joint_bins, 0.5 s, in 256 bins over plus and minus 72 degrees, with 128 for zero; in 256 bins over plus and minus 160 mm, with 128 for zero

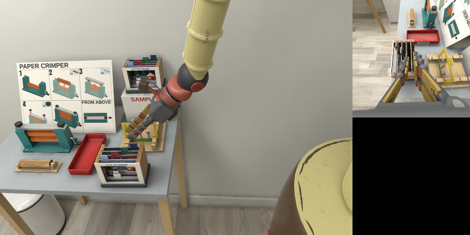R joints 38 19 56 85 113 34 25, 608 -263 179, 70 11 -70, 18 -98 1, 10. Torso joints 389. Base. Camera 281 300 719, 24 -75 -62, -97 -24 -8

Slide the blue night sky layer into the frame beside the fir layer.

132 103 127 154 122 129 130 103 128 128 128 128
